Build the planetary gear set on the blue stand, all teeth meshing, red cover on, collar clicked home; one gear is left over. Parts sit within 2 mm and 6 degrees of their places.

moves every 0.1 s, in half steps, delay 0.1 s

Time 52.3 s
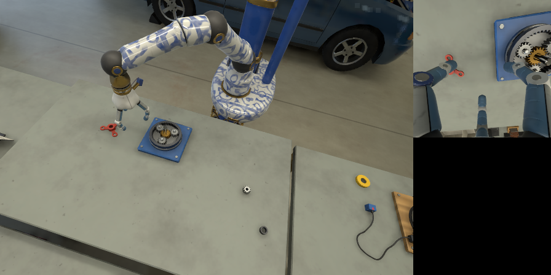C556 R438668378501600500559500419089t500442647i543525647m457525647e510591413

R398538517499508503500t500508500i491495500m509495500
R420548514499506503500t500508500i496497500m504497500
R444554510499504503500t500512500i497498500m503498500
R470548506t500501500
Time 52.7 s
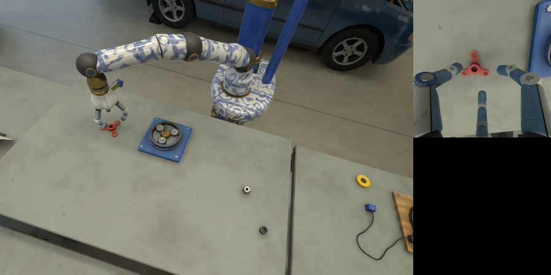C556 R418676382501600500554500416067t500453647i533519647m466519647e492611415

R487536500t500505499i490494498m510494498
R496518499t500502500i499500500m501500500
Rt500505500m499501500
R500500500t500504501
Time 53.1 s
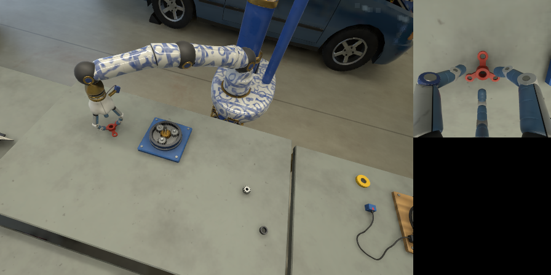C556 R414684383500600500554500416055t500460646i529516646m471517646e489618416

Rt500503500
Rt500502500i498498500m502499500
R501506497500502500500t500505500i496497500m504498500
R503516497t500505500
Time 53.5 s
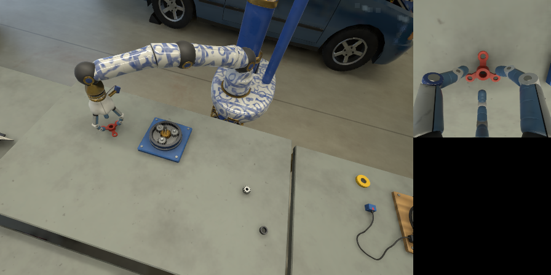C556 R414684383500600500554500416056t500463647i531518647m469518646e489618416

R503524495t500505500i496498500m504498500
R501526497t500505500i496498500m504498500
R500522500t500505500i496498500m504498500
R500514500t500505500i496498500m504498500
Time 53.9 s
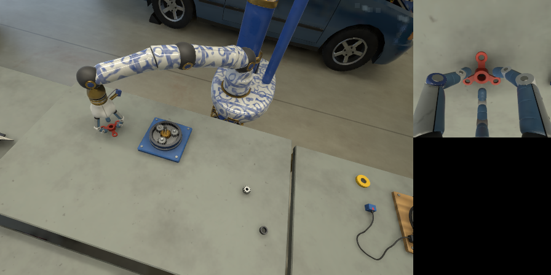C556 R415688382500600500553500415045t500470647i526515647m474516646e489618415

Rt500505500i496498500m504498500
R500502500t500505500i496498500m504498500
Rt500505500i496498500m504497500
Rt500503500i496498500m504497500
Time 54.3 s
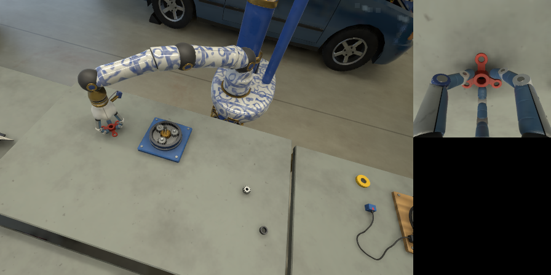C556 R415690382500600500553500415032t500476647i521512647m479513646e489619415

Rt500499500i496498500m504497500
Rt500503499i497498499m502498499
Rt500509497i492495496m508495496
Rt500514494i486492492m514492492
R500498500t500514494i484491492m516491492
R500486500i485491492
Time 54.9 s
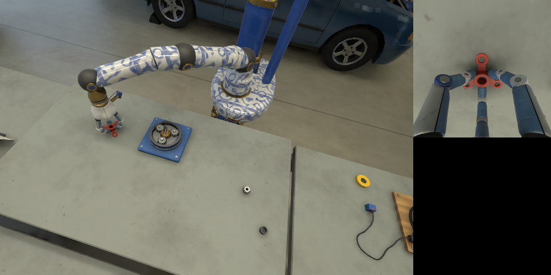C556 R415690382500600500553500415027t500479647i518510646m481511646e489619415

R502472499
R506452500500502500500m515490492
R516438499500504500500
R536434494500514500500
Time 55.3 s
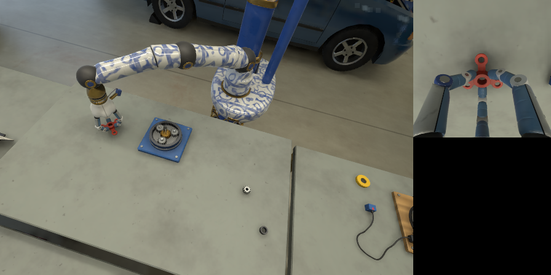C556 R415683382500600500552500415027t500479646i518510646m481512646e490615415

R556440490500524500500e558422483
R572454488500530500500
R578466487500534500500
R580474488500536500500
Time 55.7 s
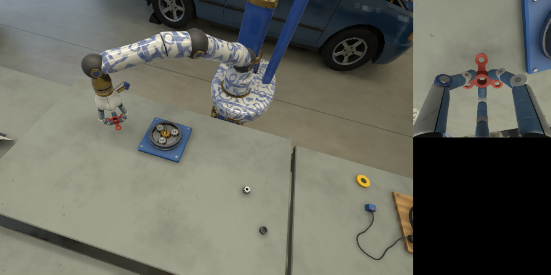C556 R425673380499600499539500408027t500479646i518510646m481511646e500602412

R580478488499536498500
R582478487501536497500
R582478485501536497500i484493492
R582478485502536499500
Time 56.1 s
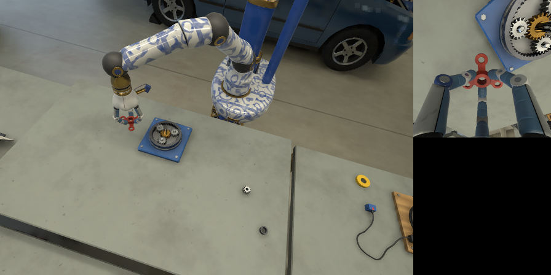C556 R442668377499600499514499401027t500479646i518510646m481511646e515588412

R582478485500536500500
R584480487499536498500
R582484487499536498500e561470507
R576492487501528497500
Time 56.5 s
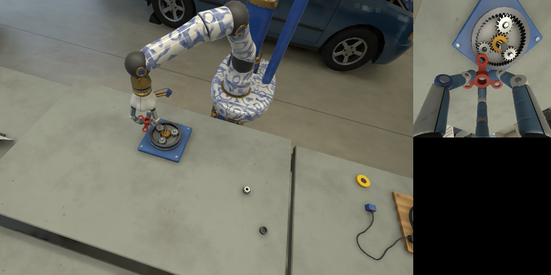C556 R461664374499600499485499401027t500479646i518511646m481511646e532578414

R568500488501520497500
R546510491
R524516496500504500500
R510514499
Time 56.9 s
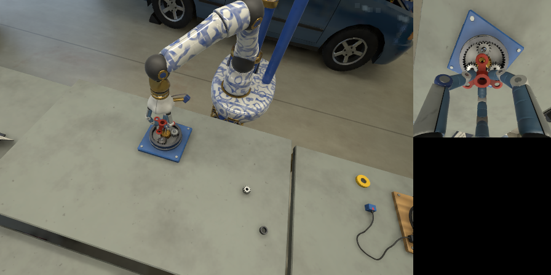C556 R473664372499600499472499404027t500479646i518511646m481511646e538575415

hold
hold
hold
R499500498502500499500i485491493
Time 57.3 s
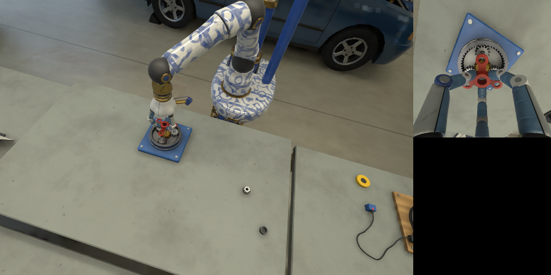C556 R474666372499600499472499404027t500479646i518511646m481511646e539575415

R499502498504500499500
R499508498504500499500
R499510498
R502512499
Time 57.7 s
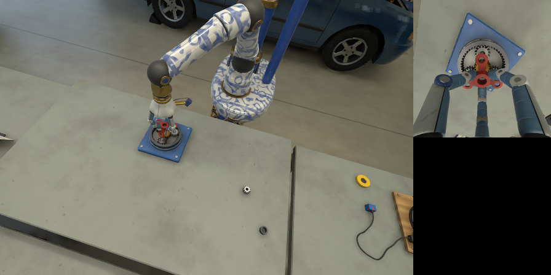C556 R474667371500600501472501404026t500479646i518510646m481511646e538576413

R500514500
R500520500
R500522500
R500522500
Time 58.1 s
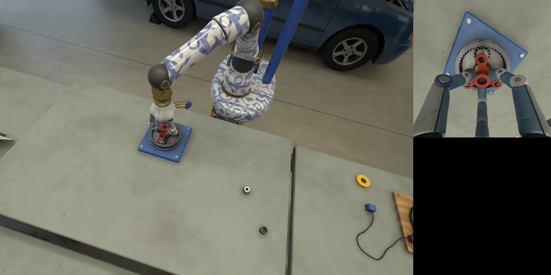C556 R474671371500600501472501404026t500479646i518510646m481511646e537577412

R500518500
R500514500
R500512500
R500510500
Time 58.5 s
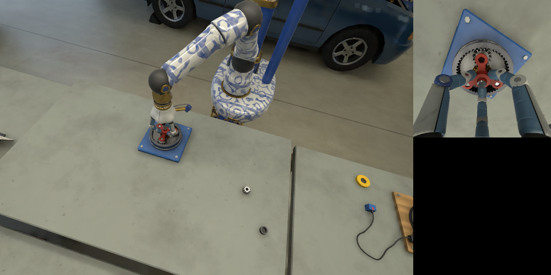C556 R474675371500600501472501404026t500479646i518510646m481511646e537578411

R500510500
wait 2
Rt500510496i488494494m512492494
R500496500t500503499i496498499m504497499
R500484500t500499500i501500500m499500500
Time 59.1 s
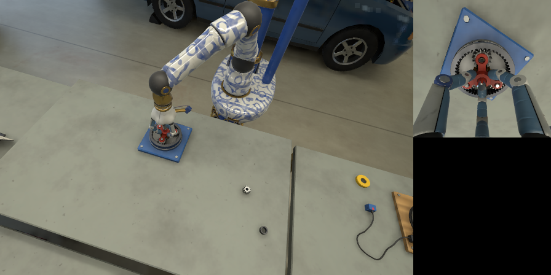C556 R474676371500600501472501404027t500479646i518510646m481511646e536578410

R500470500t500499500i501500500m499501500
R502452499t500499499i501501499m499501499
R506440494t500498499i502501499m499501499
R516444480t500493500i507504500m494504500
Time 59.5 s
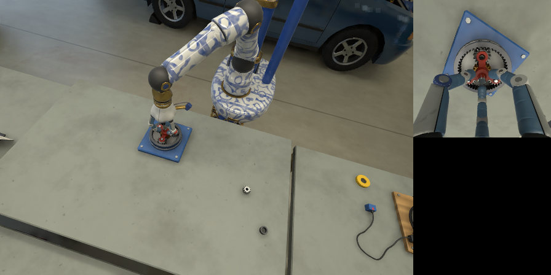C556 R474671371500600501472501404030t500477646i519511646m479512646e537577412

R532458462t500490501i510506501m491505501
R549480444498500501500m493504501
R564496428t500495500
R570512420496500499500i502501500
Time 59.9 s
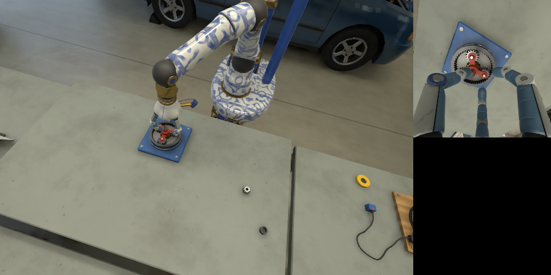C556 R480662364499600501472500404048t500468647i528516647m472516647e541575413

R573518414e529518467
R571520417496500499500e530520465
R573520416494500500500e529522467
R573520416494500500500e525524468
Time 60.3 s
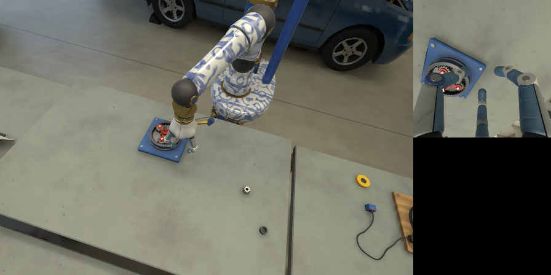C556 R495665347499600499472499404052t500466646i529517647m471517647e547579407

R572520419493498498500e524526465
R571520417493498498500e523530463
R571522417494500500500
R571520417494500500500
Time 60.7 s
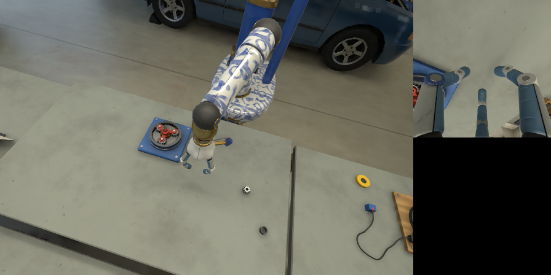C556 R510669329499600495472495404052t500466646i530517647m471517647e552585399

R573520416494500500500
R571520417494500500500
R571520417494500500500
R570520420494500500500
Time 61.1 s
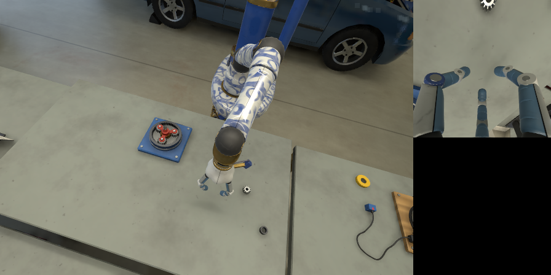C556 R527674309499600491472491404052t500466646i530517647m471517647e557597388

R568522420494500500500
R559522430
R548522442496500499500
R533522459
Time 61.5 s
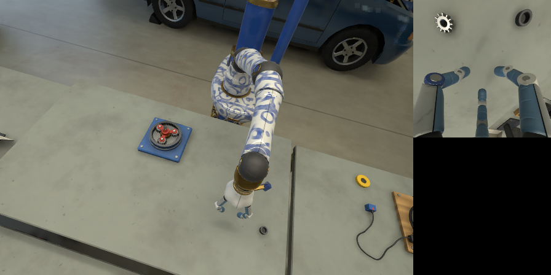C556 R539678295498599489472489405052t500466646i530517647m471517647e558609381

R517520475
R506512487
hold
hold
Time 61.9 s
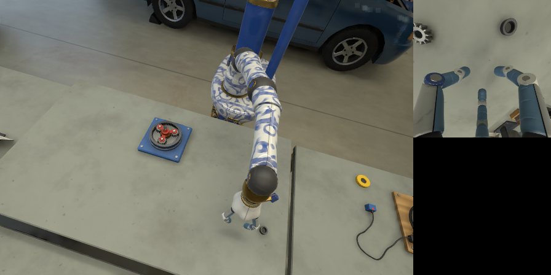C556 R544682289499599488472488405052t500466646i530517647m471517647e557619377

hold
B500503500
B500512500
B500524499
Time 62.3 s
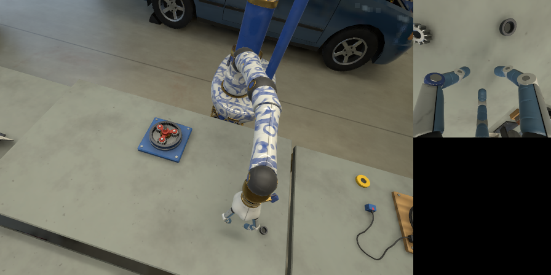C556 R544682289499599488472488405052t500466646i530517647m471517647e558619377

B500535499
B500540500
B500540500
B500536500
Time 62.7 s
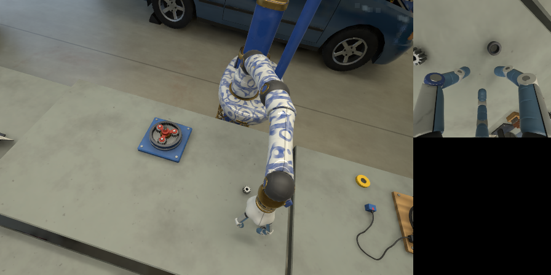C556 R559682284499599488472488405052t500466646i530517647m471517647e574619372

B500528500
B500517500
hold
hold
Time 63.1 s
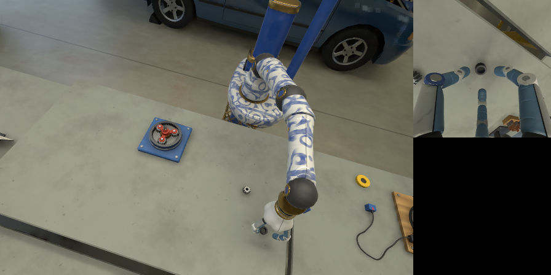C556 R568682282499599488472488405052t500466646i530517647m471517647e581619370

hold
hold
hold
hold
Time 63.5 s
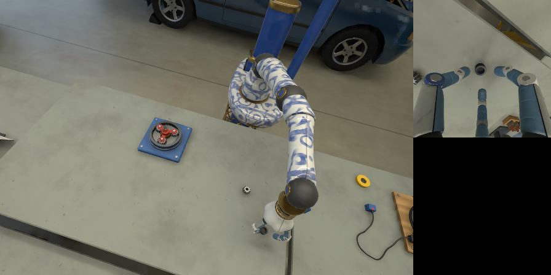C556 R568682282499599488472488405052t500466646i530517647m471517647e581619370

R500506500t500503500i496498500m503498500
R503514501t500502500i497498499m503498499
R503520501t500506498i491495497m509495497
R502524499t500503500i498499500m502499500
R500526500t500504499i495497499m505497499
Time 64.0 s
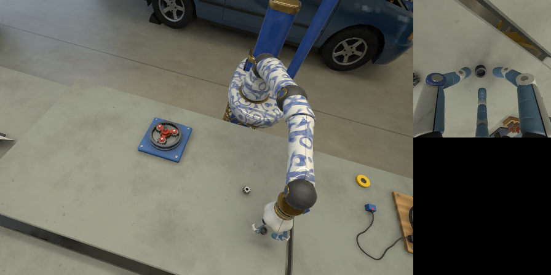C556 R568685282499599488472488405044t500469646i526515646m475515646e582619370

R500526500t500499501i502501501m498501501
R500518500t500499501m498501501
R500512500t500499501
hold
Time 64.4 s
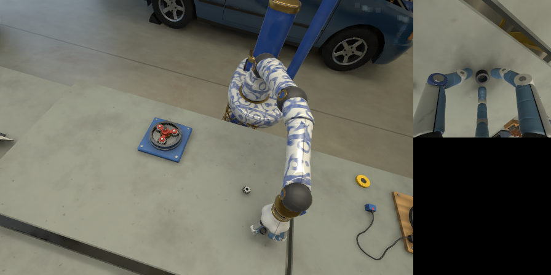C556 R568690282499599488472488405040t500471646i524514646m476514646e582620370

R500504500
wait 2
Rt500504500i497498500m504497500
hold
Rt500504500i496498500m505497500
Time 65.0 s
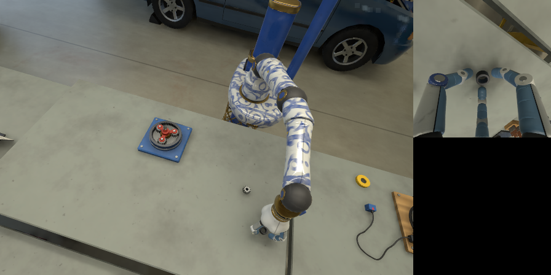C556 R568690282499599488472488405036t500475646i523513646m477513647e582620370

Rt500504501i496498501m505498500
Rm505498500
Rt500504501i496498500m505497500
Rt500505500i495497500m505497500
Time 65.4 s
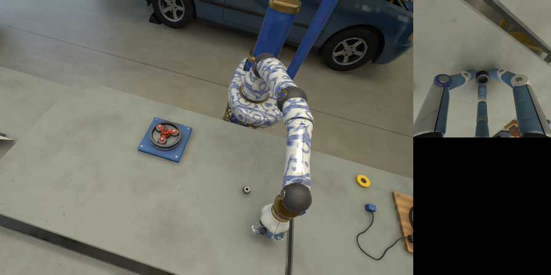C556 R568690282499599488472488405026t500479647i519511647m483510647e582620370

Rt500505500i495497500m502498500
Rt500502499i497498498m503498498
Rt500506497i491495495m509495495
Rt500510495i486492492m514492492
Rt500511495i485492492m515492492
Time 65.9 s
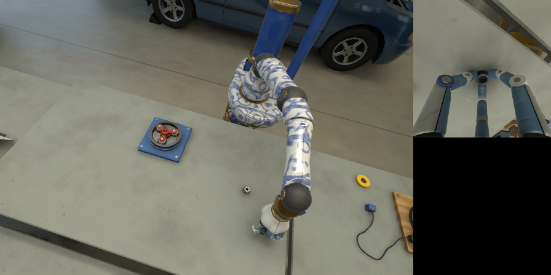C556 R568690282499599488472488405022t500481646i518510647m484509646e582620370

R499494498i486492493m514492493
R500480500
R497460503
R491440510
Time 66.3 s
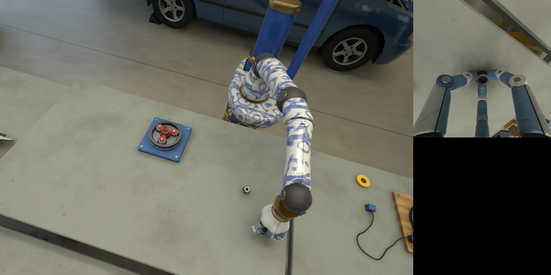C556 R568689282499599488472488405021t500482646i518510646m485509646e582620370

R474434523
R453442543
R435456564
R424472574
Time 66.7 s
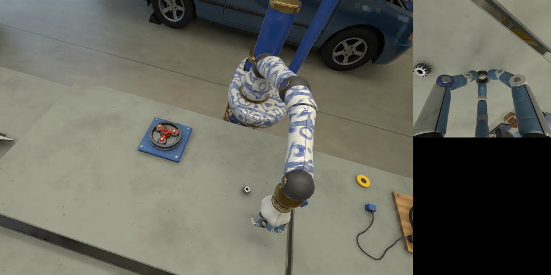C556 R563677286499599487472487405021t500482646i518510646m485509646e581609374

R419482578502500499500
R415486581
R415486581e480450542
R417486579
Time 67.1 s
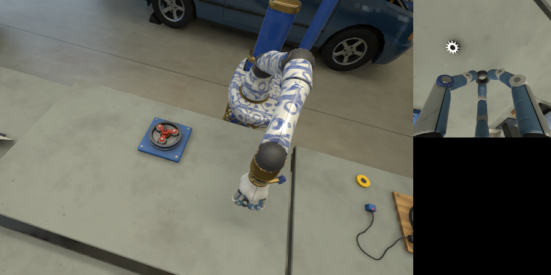C556 R544672305500599487472487405021t500482646i518509646m485509646e577590387

R415486579
R415486579
R414486582
R416486577
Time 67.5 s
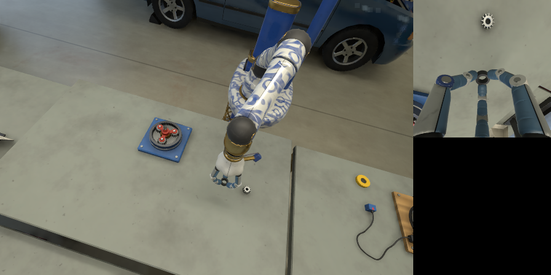C556 R527669321500599487472488405021t500482646i518509646m485509646e571583395

R415488579501500502500i485494493m512492493
R415488579
R419486578
R415486579
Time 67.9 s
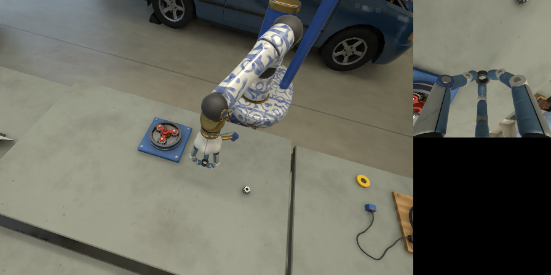C556 R509666338499599487472487405021t500482646i517510646m485509646e564578402

R415486581
R417486579e468498517
R417488579
R418490576
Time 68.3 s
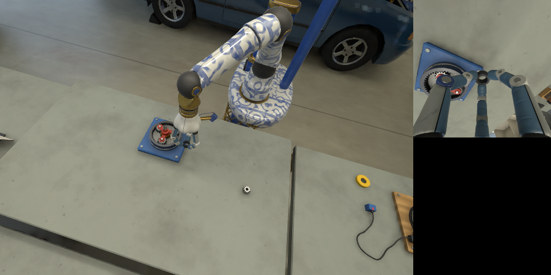C556 R492664355499599487472487405021t500482646i517510646m484509646e556577407

R421494573i487492493m513493493
R431502565
R450514546
R471522527
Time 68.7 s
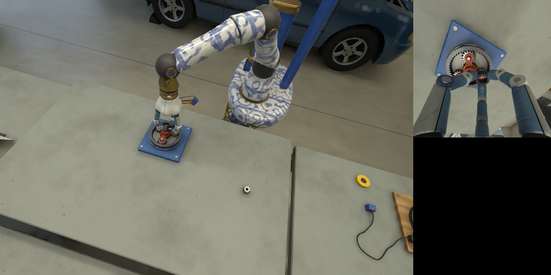C556 R477663369499599487472488405021t500482646i517510646m485509646e548579410

R487518513
R496510506
hold
hold
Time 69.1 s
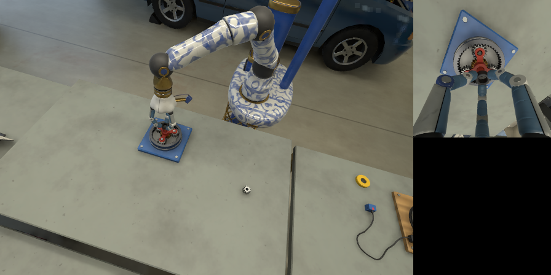C556 R474667372499599487472488405021t500482646i518510646m485509646e547580409

hold
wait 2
R504498499
hold
hold
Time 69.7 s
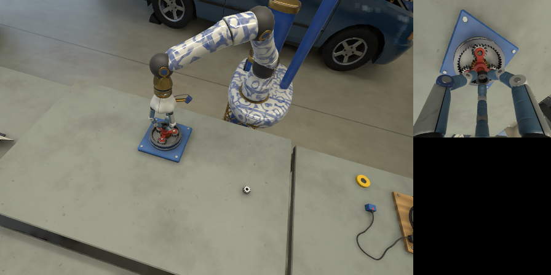C556 R474666371499599487472488405021t500482646i518510646m485509646e547580409

hold
R498502501504500499500
R496504501510500499500
R496510499
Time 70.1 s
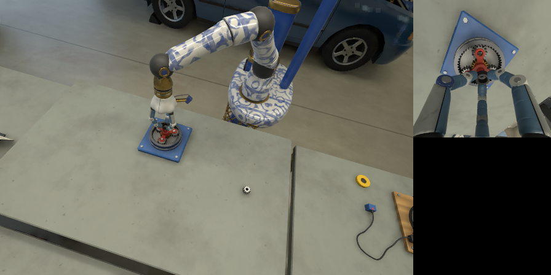C556 R474667372499599489472490405021t500482646i518510646m485509646e547580409

R497514499i486494493m512492493
R501518502
R500518500
R500516500
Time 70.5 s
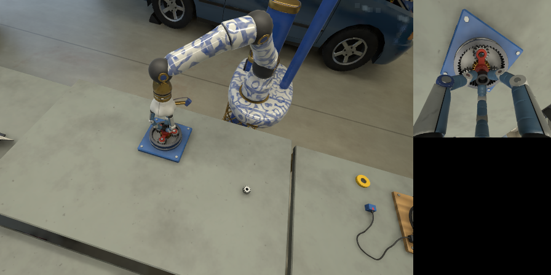C556 R474670372500600492472492404021t500482646i517510646m484509646e546582407

R500514500
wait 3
Rt500508497i490494496m510494496
R500498500t500503499i496498499m503498499
R500492500t500499500i501500500m499500500
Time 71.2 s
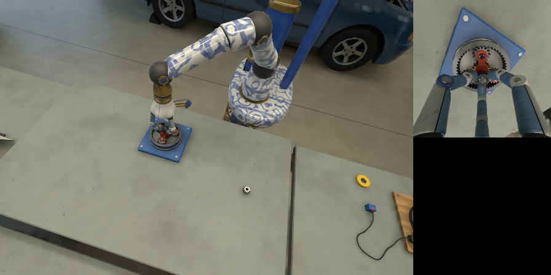C556 R474672372500600492472492404022t500482646i517510646m484509646e545582407

R502488499t500499500i501501500m499500500
R502490499t500498499i501501499m499501499
Ri501501499m499501499
Rt500498500
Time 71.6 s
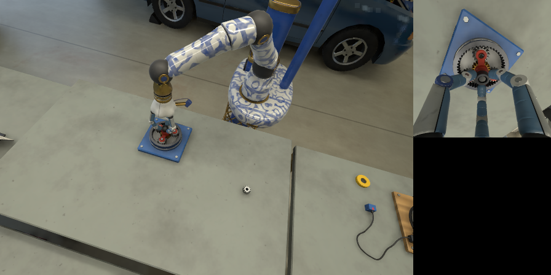C556 R474670372500600492472492404026t500479646i519511646m482510646e546582407

Rt500499500
Rt500501501i499499501m501500501
Rt500504501i498498501m503499501
Ri497498501
